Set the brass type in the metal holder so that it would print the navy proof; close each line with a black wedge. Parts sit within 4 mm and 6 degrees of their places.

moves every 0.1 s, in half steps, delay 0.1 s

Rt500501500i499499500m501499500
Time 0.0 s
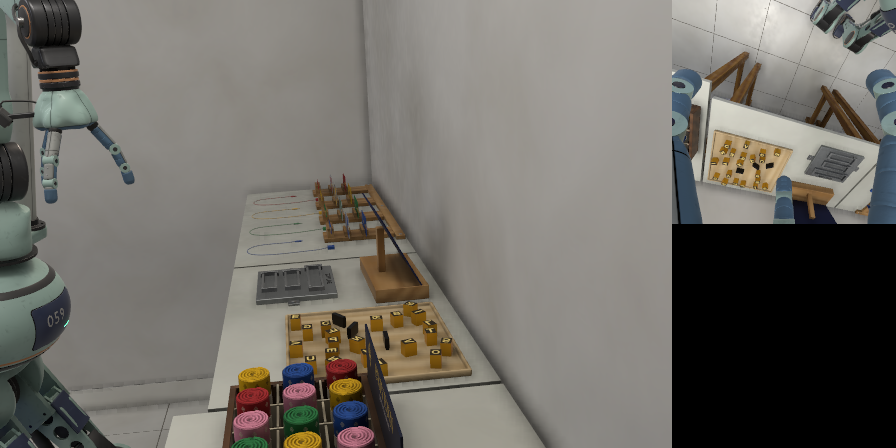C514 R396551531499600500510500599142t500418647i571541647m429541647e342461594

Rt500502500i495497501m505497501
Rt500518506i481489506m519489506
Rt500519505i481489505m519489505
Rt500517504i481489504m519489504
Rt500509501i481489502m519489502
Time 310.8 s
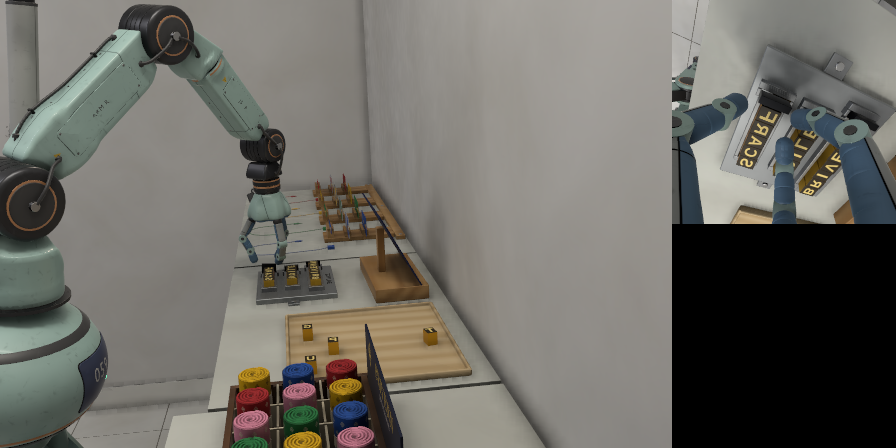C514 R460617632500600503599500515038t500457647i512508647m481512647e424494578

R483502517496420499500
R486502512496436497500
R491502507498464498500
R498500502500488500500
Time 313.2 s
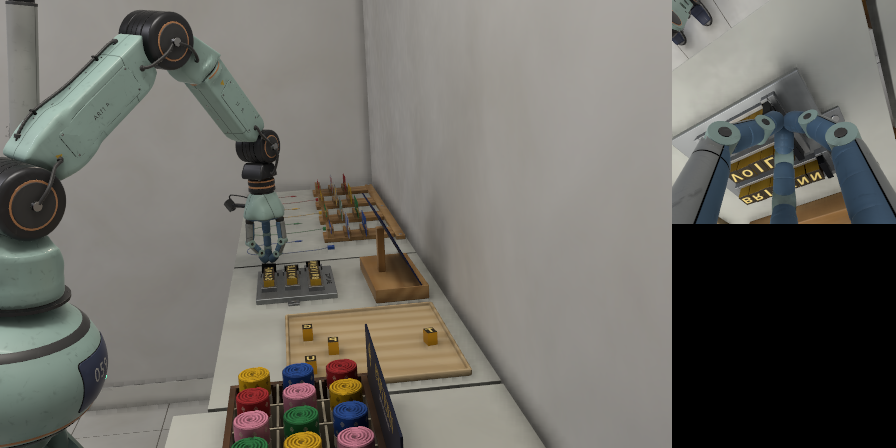C514 R458618636500600500581500558001t500492646i507504647m492505647e423497582

R499512494
R499514496t500498501
R499514496t500497502m501497500
Rt500495503m501496500
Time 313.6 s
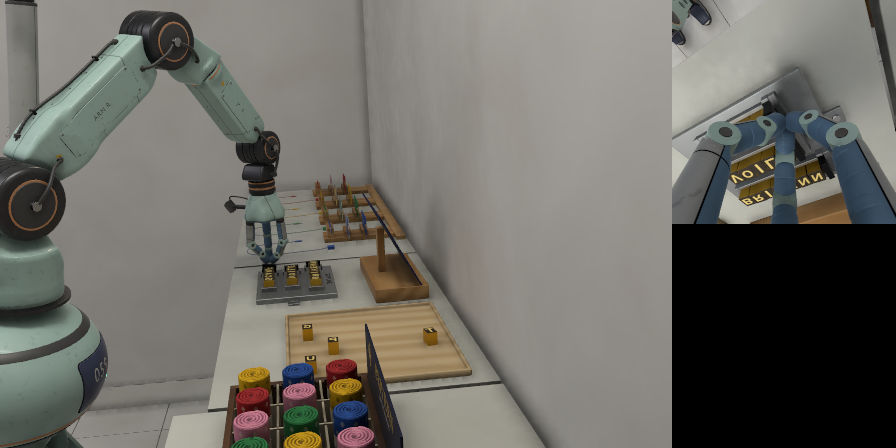C514 R458619636500600501581500558000t500494645i507505647m493506647e423497582

Rt500493504m501494500
Rt500491505m501493500
Rt500490505m501493499
Rt500489505m501493498
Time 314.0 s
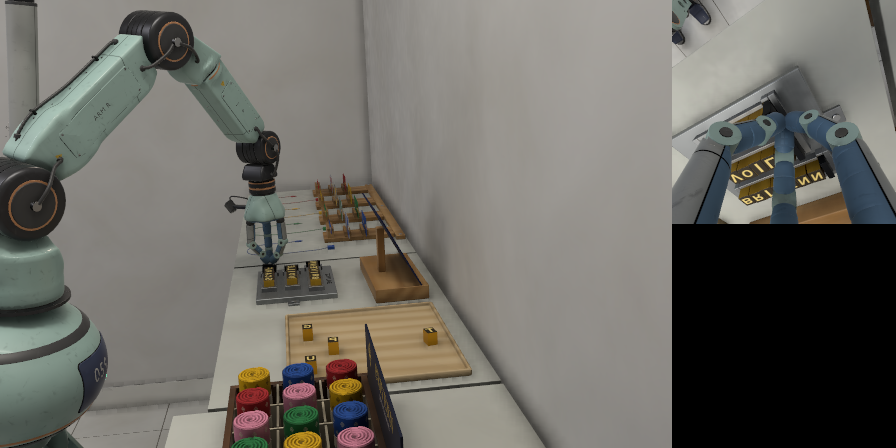C514 R458619636500600501581499558000t500493647i508505647m493503648e423497581

R497514495
R495514493t500499500m500501499
R495514491t500499499
R495514491
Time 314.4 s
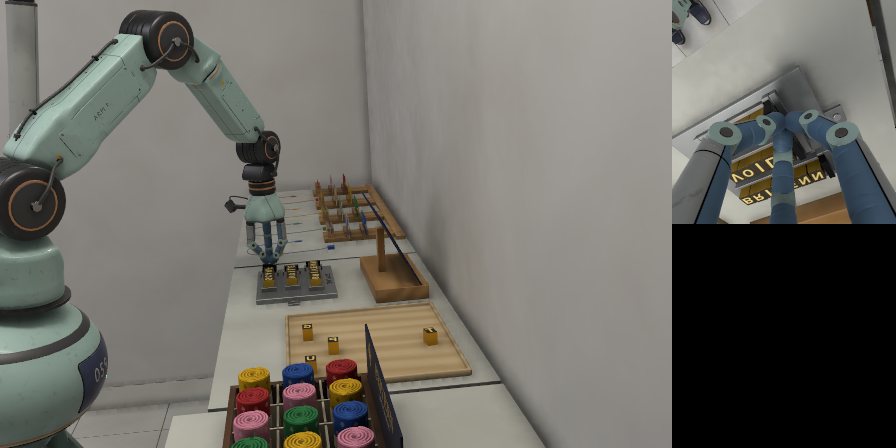C514 R458619635500600501581499558000t500494645i507505647m493505646e423497581

Rt500497501
Rt500496502
R496510497t500494504m499497501
Rt500493505m499496501
Rt500492506m498495501
R497516495t500491506m498494500
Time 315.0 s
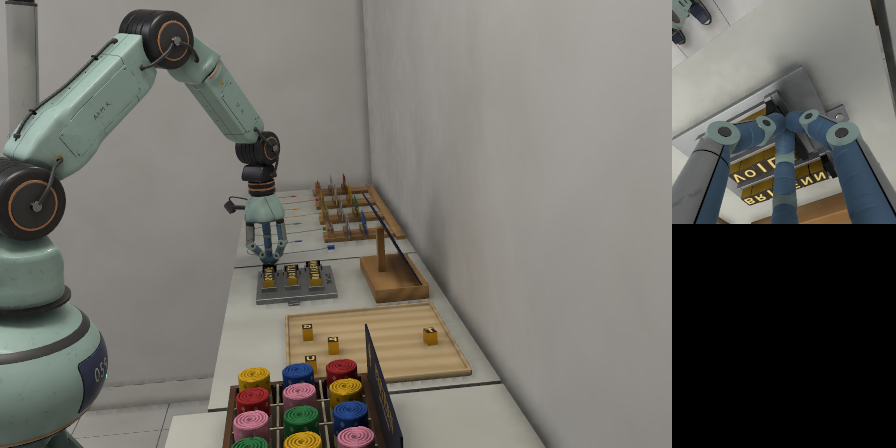C514 R458619635500600501581499558000t500493646i508505647m493504647e423496581

R497520495t500491505m499497500
R499522496t500493503m500500499
R498524498t500495500m500502499
R500530498t500496498m500504499
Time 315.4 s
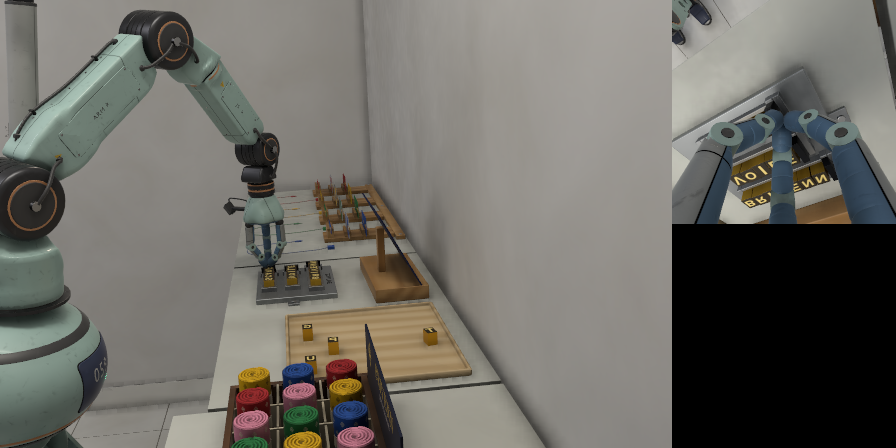C514 R457620634500600501581499558001t500491648i508504647m493503647e423497581

R500532500t500497498m501504500
R500530500
R500532500
R500532500
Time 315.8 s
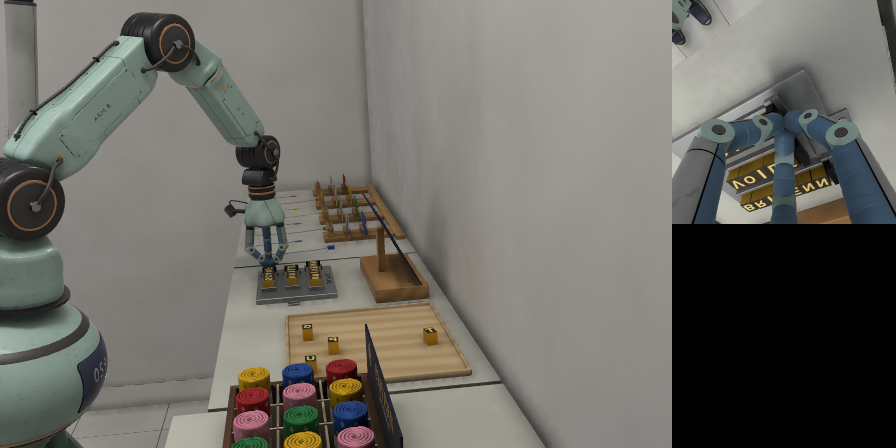C514 R458621634500600501581499558000t500492643i508504647m494504644e424498582

Rt500503504m501499503
Rt500509502m504497502
Rm505496500
R502532502t500497501i505503499m492503501
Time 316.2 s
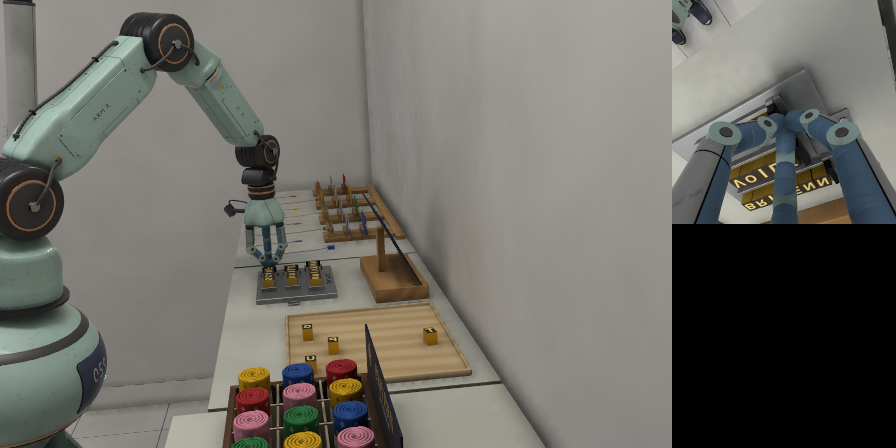C514 R457621634500600500581500558000t500496646i509506648m495505646e424498582

R502520502t500474500i515508499m477510500
R504504503t500457499i525513499m462518499
R504486503500506500500t500447498i528515500m454524498
R504470501500516500500t500464498m465519497
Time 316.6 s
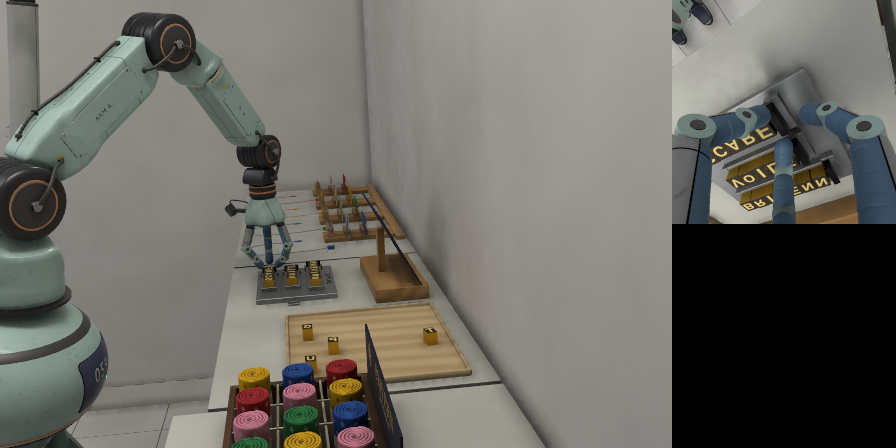C514 R458620635500600500582500557062t500458645i530517647m464520646e424497581

R516446503500542500500t500492501m491506500
R525434506500568500500t500506503m505498502
R529444507500582500500t500509503m510495503
R529462507500582500500
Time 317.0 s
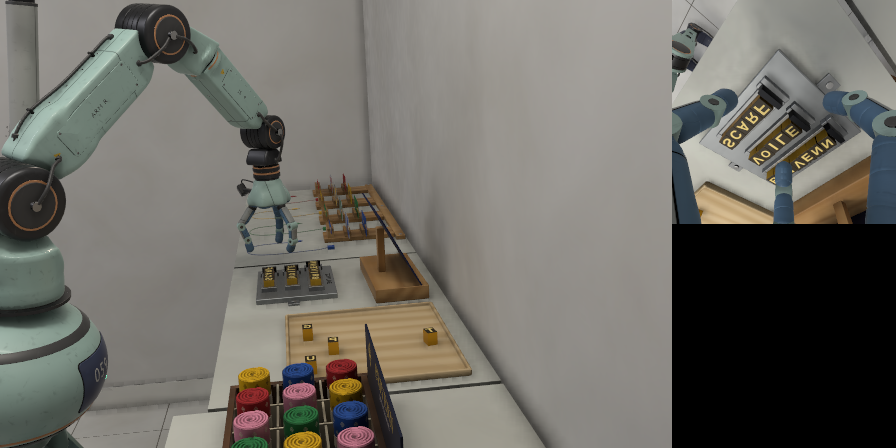C514 R463607636500600500600500508080t500452646i540523647m457525646e422493578

R523484506500562500500
R513502504500534500500
R506506501500514500500
hold
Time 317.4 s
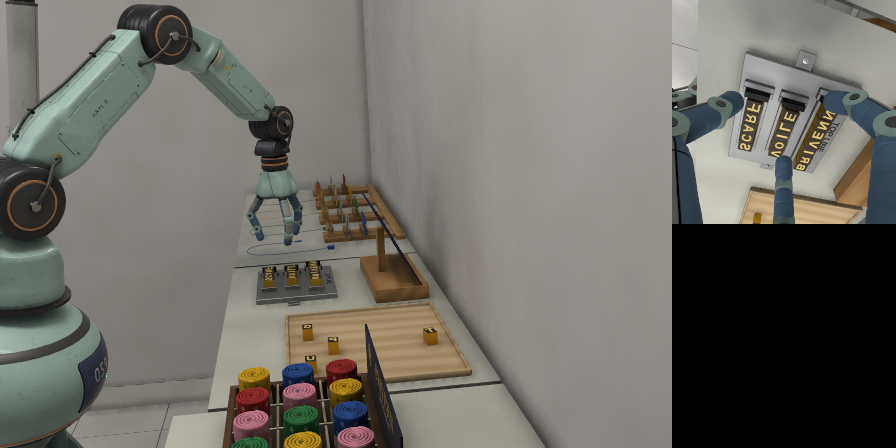C514 R466606637500600500599500485078t500453647i540523647m459523646e424494578

hold
hold
hold
hold
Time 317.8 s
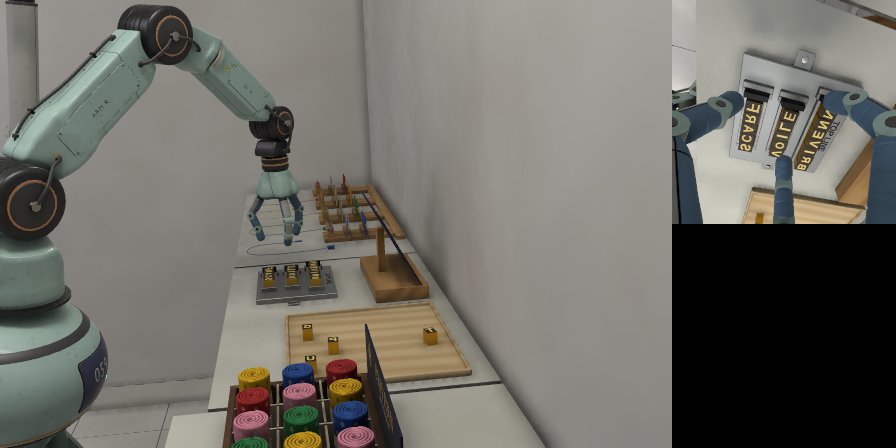C514 R466606637500600500599500485078t500453647i540523647m459523646e424494578

hold
hold
hold
hold
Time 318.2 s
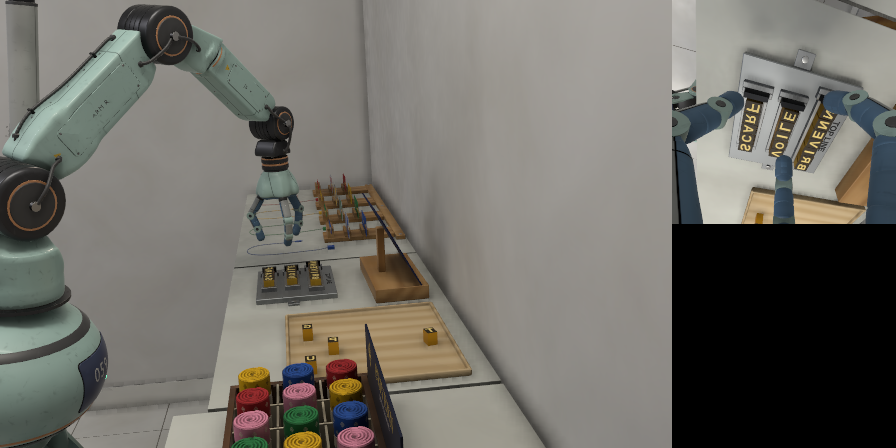C514 R466606637500600500599500485078t500453647i540523647m459523646e424494578

done
